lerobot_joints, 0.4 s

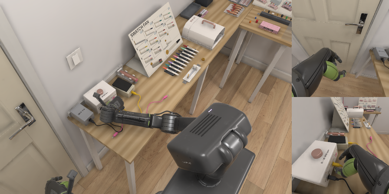R joints 42 6 -38 68 -22 -98 136, 628 -219 54, 59 -10 -80, -17 -99 0, 16, tips 15 25 125, 15 69 126, 6 43 73, -10 41 65, -22 39 58. L joints 25 65 -31 133 36 -66 98, 460 222 183, 28 -53 -80, -88 -48 0, 17, tips 15 -24 124, 15 -69 126, 6 -44 74, -10 -40 66, -21 -39 59. Torso joints 419. Base. Camera 38 284 1119, 35 -49 -80, -81 -59 1
{"right_j1.pos": 41.9, "right_j2.pos": 6.3, "right_j3.pos": -37.8, "right_j4.pos": 67.7, "right_j5.pos": -22.4, "right_j6.pos": -98.1, "right_j7.pos": 136.0, "right_grip.pos": 17, "right_thumb_x.pos": 15.1, "right_thumb_y.pos": 24.8, "right_thumb_z.pos": 124.5, "right_index_x.pos": 15.2, "right_index_y.pos": 69.0, "right_index_z.pos": 125.6, "right_middle_x.pos": 6.3, "right_middle_y.pos": 43.3, "right_middle_z.pos": 72.5, "right_ring_x.pos": -10.1, "right_ring_y.pos": 40.5, "right_ring_z.pos": 65.2, "right_little_x.pos": -21.7, "right_little_y.pos": 39.0, "right_little_z.pos": 57.8, "left_j1.pos": 24.9, "left_j2.pos": 64.8, "left_j3.pos": -30.9, "left_j4.pos": 133.0, "left_j5.pos": 35.8, "left_j6.pos": -65.7, "left_j7.pos": 97.9, "left_grip.pos": 18, "left_thumb_x.pos": 15.3, "left_thumb_y.pos": -24.2, "left_thumb_z.pos": 124.3, "left_index_x.pos": 15.4, "left_index_y.pos": -68.8, "left_index_z.pos": 125.8, "left_middle_x.pos": 5.8, "left_middle_y.pos": -43.5, "left_middle_z.pos": 74.1, "left_ring_x.pos": -10.2, "left_ring_y.pos": -40.0, "left_ring_z.pos": 65.9, "left_little_x.pos": -21.3, "left_little_y.pos": -39.2, "left_little_z.pos": 59.2, "t1.pos": 419.5, "forward.pos": 0.0, "left.pos": 0.0, "turn_left.pos": 0.0}

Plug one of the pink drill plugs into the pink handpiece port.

{"right_j1.pos": 36.4, "right_j2.pos": 14.5, "right_j3.pos": -38.3, "right_j4.pos": 90.2, "right_j5.pos": -18.5, "right_j6.pos": -103.6, "right_j7.pos": 127.0, "right_grip.pos": 17, "right_thumb_x.pos": 15.3, "right_thumb_y.pos": 24.6, "right_thumb_z.pos": 124.8, "right_index_x.pos": 15.2, "right_index_y.pos": 69.3, "right_index_z.pos": 125.6, "right_middle_x.pos": 6.2, "right_middle_y.pos": 43.4, "right_middle_z.pos": 73.8, "right_ring_x.pos": -10.2, "right_ring_y.pos": 40.2, "right_ring_z.pos": 65.7, "right_little_x.pos": -20.6, "right_little_y.pos": 39.0, "right_little_z.pos": 59.3, "left_j1.pos": 25.1, "left_j2.pos": 64.7, "left_j3.pos": -30.9, "left_j4.pos": 133.1, "left_j5.pos": 35.9, "left_j6.pos": -65.9, "left_j7.pos": 97.9, "left_grip.pos": 18, "left_thumb_x.pos": 15.4, "left_thumb_y.pos": -24.0, "left_thumb_z.pos": 124.3, "left_index_x.pos": 15.2, "left_index_y.pos": -68.8, "left_index_z.pos": 125.7, "left_middle_x.pos": 5.7, "left_middle_y.pos": -43.5, "left_middle_z.pos": 74.2, "left_ring_x.pos": -10.4, "left_ring_y.pos": -40.1, "left_ring_z.pos": 65.4, "left_little_x.pos": -21.5, "left_little_y.pos": -39.2, "left_little_z.pos": 58.6, "t1.pos": 418.7, "forward.pos": 0.1, "left.pos": 0.1, "turn_left.pos": 0.0}
